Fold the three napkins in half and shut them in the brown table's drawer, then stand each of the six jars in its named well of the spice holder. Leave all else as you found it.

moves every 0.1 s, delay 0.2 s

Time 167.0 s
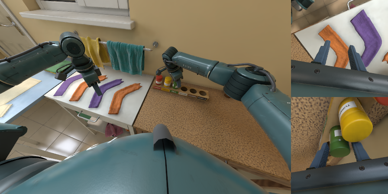C551 R546611372540591513470500596053e569552306 L437592333500600500438500578043e378552288

R500482494499497500500
R511491492500495500500
R522495490500494500500
R530496487500494500500
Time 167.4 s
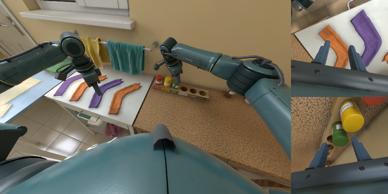C551 R542601370540591513468500595056e571547307 L437592333500600500438500578043e378552288

R537497485500494500500
R543498484500494500503
R547498482500494500500
R549498482500494500500
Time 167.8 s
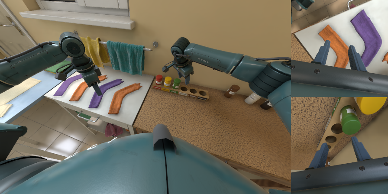C551 R554600365538591517459500591056e586546302 L437592333500600500438500578043e378552288

R551498482500494500500
R552499482500494500503
R550500482499494500500
R548500483499494500500
